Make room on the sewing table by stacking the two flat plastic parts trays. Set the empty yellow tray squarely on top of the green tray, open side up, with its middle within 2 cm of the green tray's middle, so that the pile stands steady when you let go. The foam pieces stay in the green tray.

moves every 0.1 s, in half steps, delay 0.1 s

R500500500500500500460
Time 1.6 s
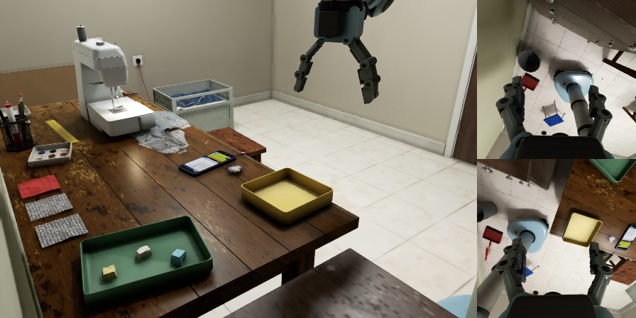C525 R540544411500600500417500556104e574503481 L650556297500600500417500555104e693506363

R503502508498504506460
R505504518495508512460
R508506530491512521500
R508506538490516525500
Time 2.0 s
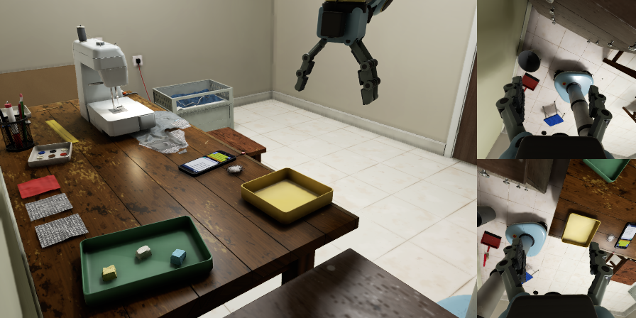C525 R541545414494600497419496559104e575503484 L650557297500600501417500555104e693506362

R511508539488518527460
R510508537488518527460
R510506537488518527460
R509506540488516527469
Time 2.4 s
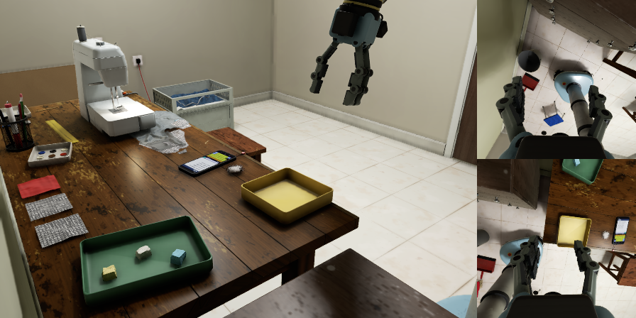C525 R543546422473596491430487570056e581500500 L650556297500600501417500555104e693506362

R511506541488516527500
R511506541488518527500
R511506539488516525500
R510506537487514523500
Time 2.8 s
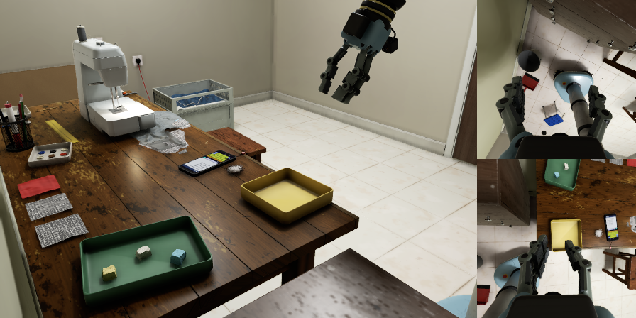C525 R545548431453587487443482580032e591496513 L650556297500600501417500555104e693506362

R508504530491512519500
R505502520495508512500
R503500510497506508500
hold
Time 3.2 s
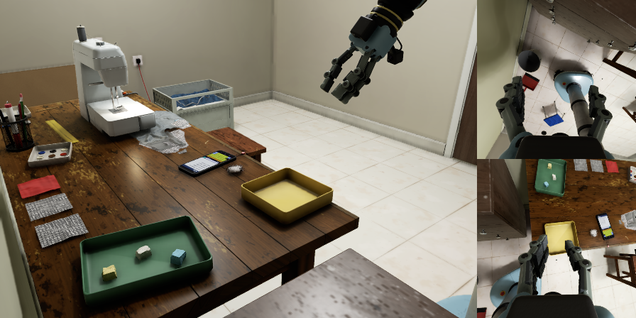C525 R546548436442580486452480586032e602494519 L650556297500600500417500555104e693506362

R500500502500500500500
hold
hold
R500502500 L500502500
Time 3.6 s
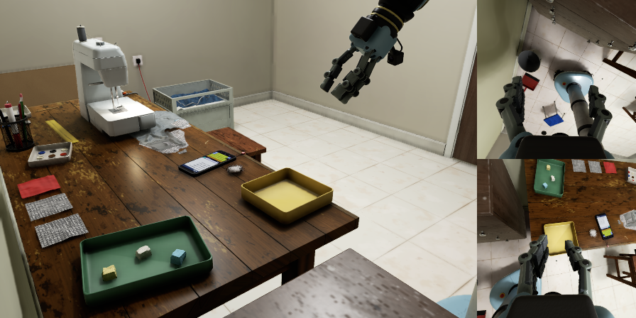C525 R546548437441580486453481586032e603494520 L650556297500600500417500555104e693506362

R500512500e502514498 L500510500e500512500
R500524500e500526500 L500522500e500526500
R500534500e500538500 L502534502e500538500
R500542500e504542498 L500544500e500542500
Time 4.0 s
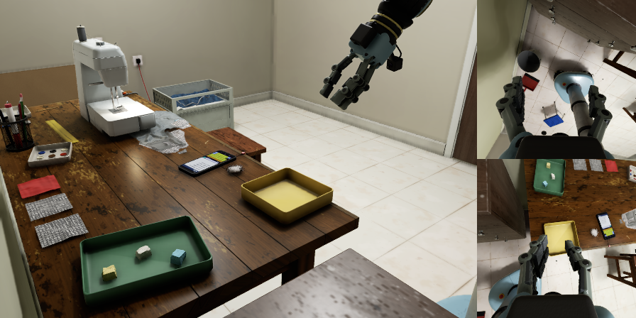C525 R546552437441580486453480586032e603496520 L650560297500600500417500555104e693508362

R500552500e510546495 L500552500e500542500
R502546500e506544498 L500546500e500540500
R502540500e500540500 L502540502e500542500
R500538502e498540502 L500538500e500542500
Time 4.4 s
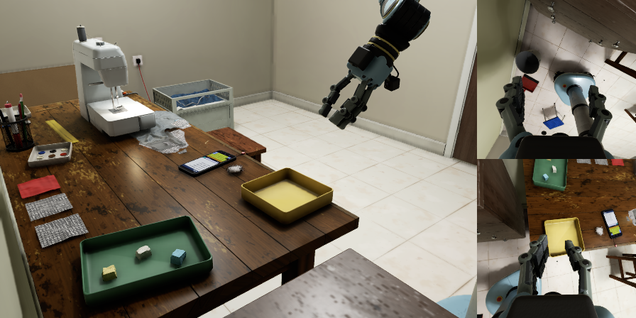C525 R546563436441580486453480586032e605506519 L650571297500600501417500555104e693517363

R500540502e498540500 L500540500e500542500
R500542500e500542500 L500542500e500542500
R500542500e500542500 L500542500e500542500
R500540500e500542500 L500542500e500542500
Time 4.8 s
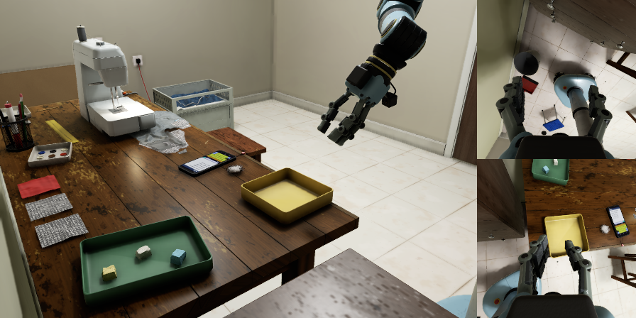C525 R546572437441580486453480586032e604515519 L650580297500600500417500555104e693527363

R500540500e500540500 L500540500e500542500
R500540500e500540500 L500538502e500542500
R500538500e498540500 L502538502e500542500
R500538500e498540500 L502540500e500542500
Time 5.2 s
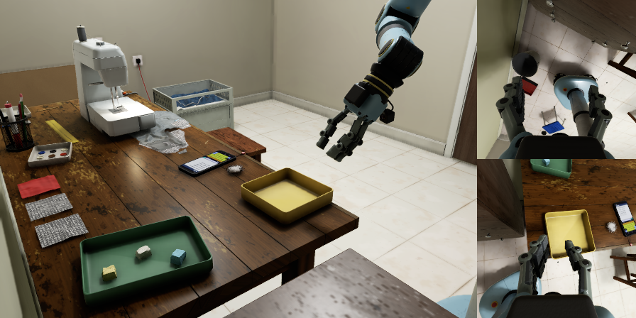C525 R546581437441580486453480586032e604524519 L650589297500600500417500555104e693536363

R500540500e500540500 L500540500e500542500
R500540500e500540500 L500540500e500542500
R500538500e498538502 L500536500e500542500
R500530500e492534505 L500530500e500542498
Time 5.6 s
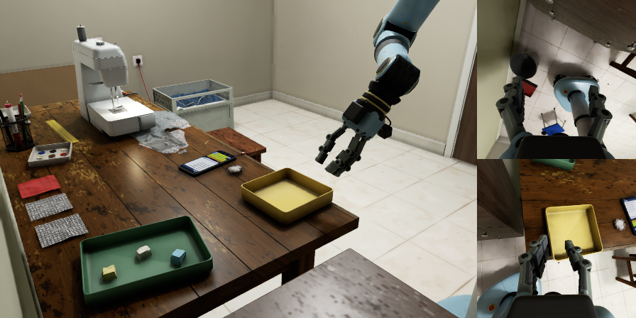C525 R546590436441580486453480586032e604533519 L650598297500600500417500555104e693545363

R502518500e490526505 L500518500e498532498
hold
hold
hold
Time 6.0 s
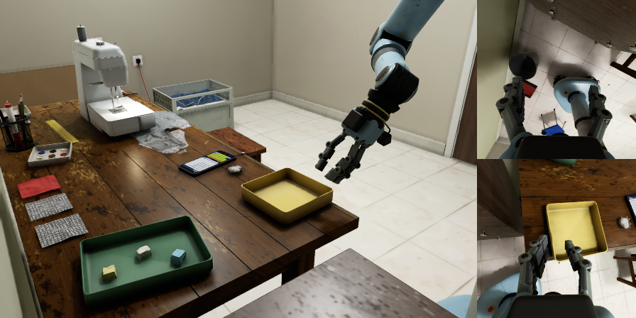C525 R546593436441580486453481586032e602538520 L650601297500600500417500555104e693552363

hold
L500502500
R498504500
R494518496
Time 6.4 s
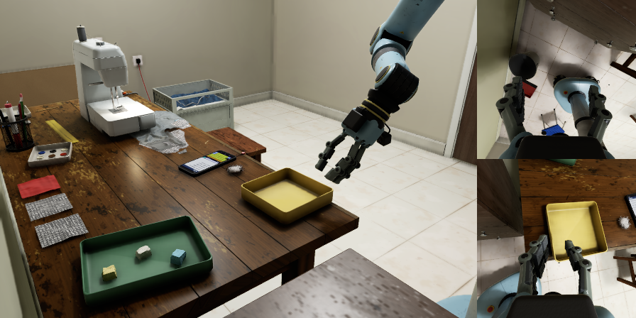C525 R546593436441580486453481586032e603538520 L650601297500600500417500555104e693551362

R488532493
R483544489
R481548487
R483544487
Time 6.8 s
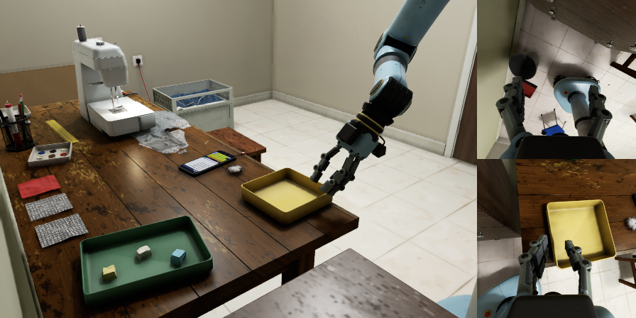C525 R543601435441580486453480586032e605541516 L650601297500600500417500555104e693551362

R487536489
R490526493
R494516496
R498506498
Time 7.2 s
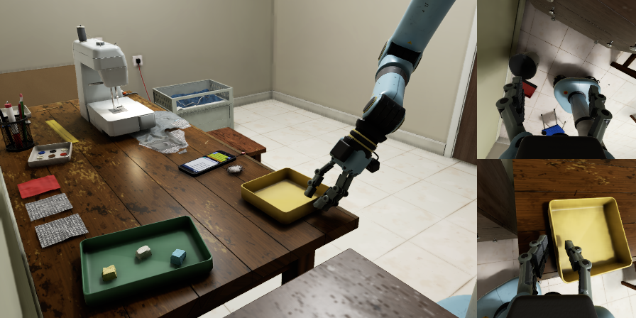C525 R540609432441580486453480586032e606546511 L650601297500600500417500555104e693551362

hold
R500500500500502500468
hold
hold
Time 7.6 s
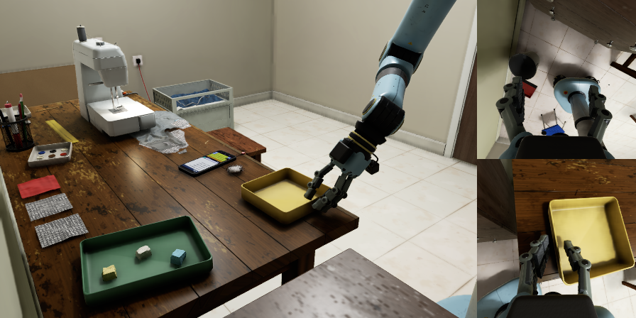C525 R540609432441580486453480586024e607546510 L650601297500600500417500555104e693551362

hold
hold
hold
R500498502
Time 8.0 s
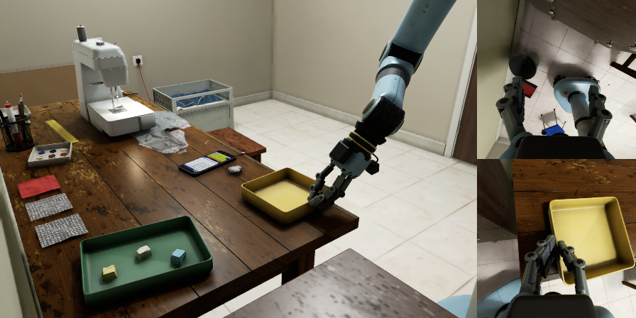C525 R540609432441580486453481586003e607546510 L650601297500600500417500555104e693551362

R500486502
R500472500
R496456494
R490444493500500500500
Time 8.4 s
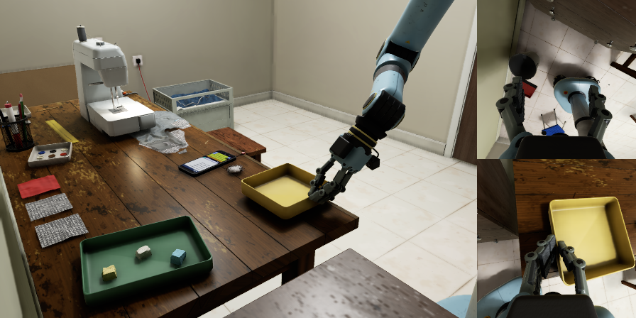C525 R540605432441580486453481586003e605545511 L650601297500600500417500555104e693551362

R485448489
R483460489
R487474491
R492486495
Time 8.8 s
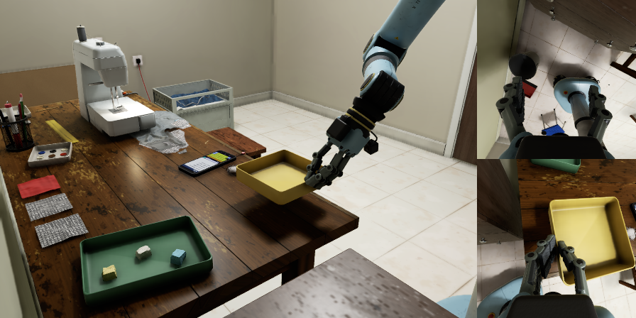C525 R537595430442580486453481586003e596542513 L650601297500600500417500555104e693551362

hold
hold
R500498500
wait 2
R500500500
R491498493
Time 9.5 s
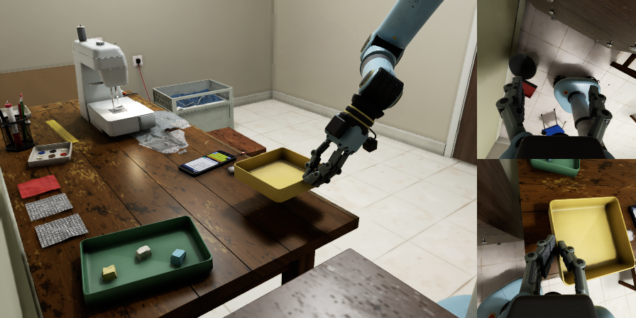C525 R536594429441580486453481586003e594542512 L650601297500600500417500555104e693551362

R477494481500502500500
R456492469500504500500
R439490456500506502500
R426490445500506502500
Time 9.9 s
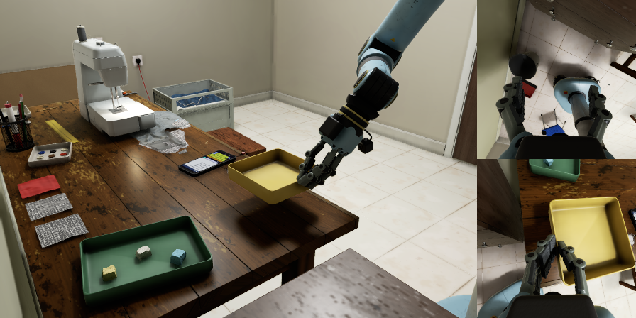C525 R531593426441580487455481587003e591544507 L650601297500600500417500555104e693551362

R420490439500506500500
R418492437500508500500
R416494437500508500500
R418496435498508502500
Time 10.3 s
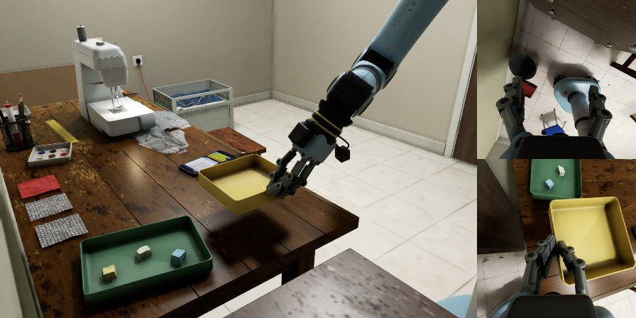C525 R513592413441580490459481589003e582550489 L650601297500600500417500555104e693551363

R418496435498508502500
R418498437500508502500
R416500437500508500500
R418504435500506502500
